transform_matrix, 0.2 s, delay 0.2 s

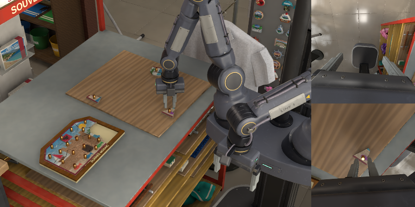R 117 -416 59, 0 -1 -100, -68 73 0, 23. L 441 66 236, 0 0 -100, 0 -100 0, 110. Base. Camera 1308 476 1281, -60 -49 -63, -62 78 -1
right matrix: -0.731 -0.682 -0.004 0.117 -0.682 0.731 -0.007 -0.416 0.008 -0.002 -1.000 0.059; gripper: 0.023
left matrix: 1.000 0.000 -0.002 0.441 0.000 -1.000 0.001 0.066 -0.002 -0.001 -1.000 0.236; gripper: 0.110
base: 0.000 0.000 0.000

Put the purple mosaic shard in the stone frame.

right matrix: -0.731 -0.683 0.003 0.117 -0.683 0.731 -0.003 -0.416 0.000 -0.004 -1.000 0.045
left matrix: 1.000 0.000 -0.001 0.441 0.000 -1.000 0.000 0.066 -0.001 0.000 -1.000 0.236
